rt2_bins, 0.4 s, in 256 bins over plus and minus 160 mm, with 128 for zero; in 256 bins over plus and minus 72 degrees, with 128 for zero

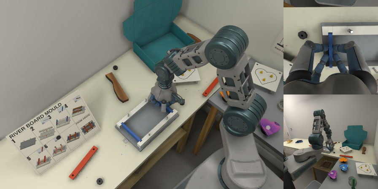R 498 -21 37, 0 0 -100, 64 77 0, 26, tips 0 -23 155, 22 0 156, 0 22 156, -22 0 156. Base. Camera 67 436 1049, 44 -34 -83, -62 -78 -1

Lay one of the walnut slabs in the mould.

0 131 113 155 124 120 127 156 128 117 129 139 128 129 128 139 129 117 128 129 128 128 128
